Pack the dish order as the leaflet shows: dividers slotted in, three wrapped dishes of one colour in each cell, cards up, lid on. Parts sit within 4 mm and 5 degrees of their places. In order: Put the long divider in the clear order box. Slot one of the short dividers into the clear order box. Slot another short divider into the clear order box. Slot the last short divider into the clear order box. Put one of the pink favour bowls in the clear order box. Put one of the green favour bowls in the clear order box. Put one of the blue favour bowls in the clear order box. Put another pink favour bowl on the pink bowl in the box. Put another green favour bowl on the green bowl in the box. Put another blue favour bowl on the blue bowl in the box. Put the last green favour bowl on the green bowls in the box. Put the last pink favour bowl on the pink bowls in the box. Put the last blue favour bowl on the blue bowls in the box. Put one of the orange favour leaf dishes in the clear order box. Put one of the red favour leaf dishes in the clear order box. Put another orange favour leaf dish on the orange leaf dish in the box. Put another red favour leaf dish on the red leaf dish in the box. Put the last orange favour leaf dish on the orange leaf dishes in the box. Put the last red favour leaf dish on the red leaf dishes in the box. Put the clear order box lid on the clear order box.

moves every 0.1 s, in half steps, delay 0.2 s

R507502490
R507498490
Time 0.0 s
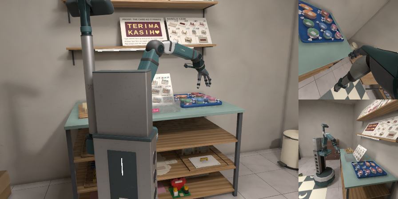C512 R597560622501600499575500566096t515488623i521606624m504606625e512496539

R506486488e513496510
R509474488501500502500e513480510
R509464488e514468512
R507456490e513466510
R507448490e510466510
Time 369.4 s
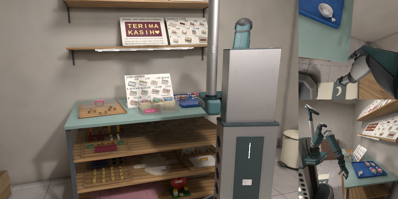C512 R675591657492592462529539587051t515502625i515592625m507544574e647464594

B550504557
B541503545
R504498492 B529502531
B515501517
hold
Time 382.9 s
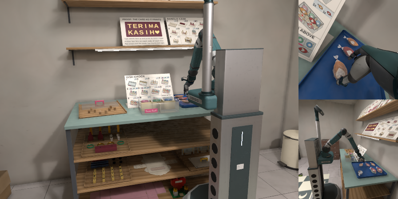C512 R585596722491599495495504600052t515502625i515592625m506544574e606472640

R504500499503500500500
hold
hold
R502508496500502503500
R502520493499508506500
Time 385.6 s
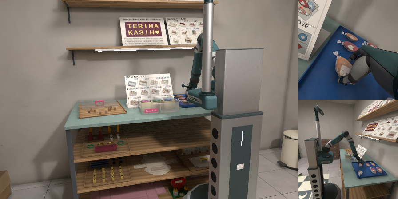C512 R586609721483598502504499600041t515506625i515581625m506544572e606480647

hold
hold
R502498499
hold
hold
hold
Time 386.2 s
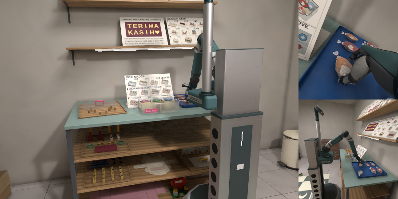C512 R586608721483598502504499600041t515506625i515581625m506544570e606480647

R503492498
R503474498
R502450496
R499428496
R486422485500496500500
R462430466500490500500
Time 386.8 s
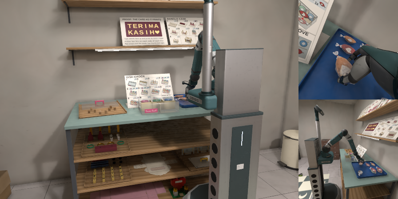C512 R586603721483598502505499600041t515506625i515581625m506544570e606476643

R440446448500484500500
R425462439499480498500
R418474432499478498500
R414480430500478500500
R410482428500478500500
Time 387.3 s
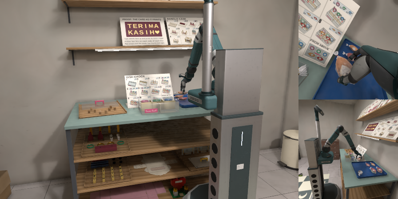C512 R575586712483599501494498600041t515506625i515581625m506544570e604464629

R408486427500476500500
R407490425500476500500
R406492424500474500500
R405496422500474500500
R403498423500474500500
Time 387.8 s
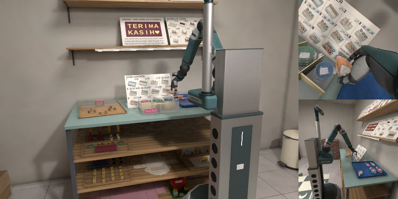C512 R551581692484599497471498596041t515506625i515581625m506544570e598459618

R402502422500474500500
R402504419500474500500
R404508418500476500500
R404510418500476500500
R405514419500476500500
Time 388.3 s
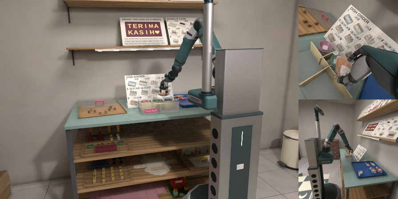C512 R531581675486599494450498587041t515506625i515581625m506544570e591459612

R410516423500478500500
R423514433500482500500
R441512447500486500500
R461508462501492502500
R480506475
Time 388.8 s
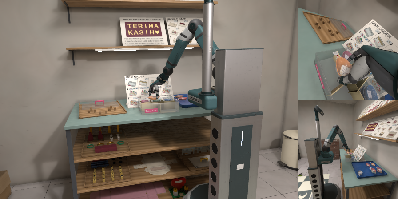C512 R509584657488599490432499574041t515506625i515581625m506544570e582462609

R489502483
hold
hold
R493506488503500500500
R492516486506498505500
R489530486509498508500
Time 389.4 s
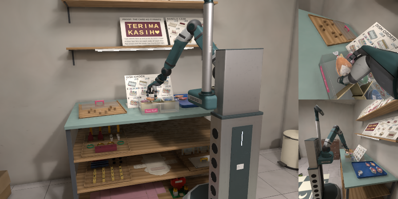C512 R506585655488599490430498572041t515506625i515581625m506544570e579463609

R489542486508498507500
R491550489
R494554489
R494554489
R496552488
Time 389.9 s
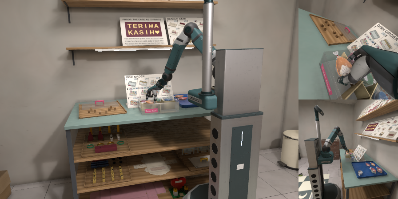C512 R505593654483598495429492570041t515506625i515581625m506544570e574467612

R496546488
R496536488
R496526488
R497518490
R497512490
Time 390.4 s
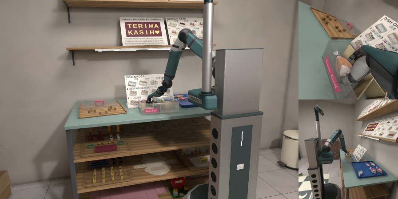C512 R505605654483598495429492570041t514507625i515581625m506544570e566475617

hold
R498502491
Rt503502500
hold
Rt501501500i500498500
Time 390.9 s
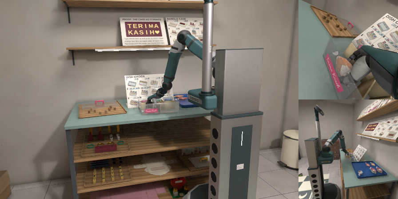C512 R504608654483598494429492570041t514507625i515581625m506544570e565477618

Rt499500500i500499500
Rt499498500i500502500
Rt499497500i500503500
hold
Rt500498500
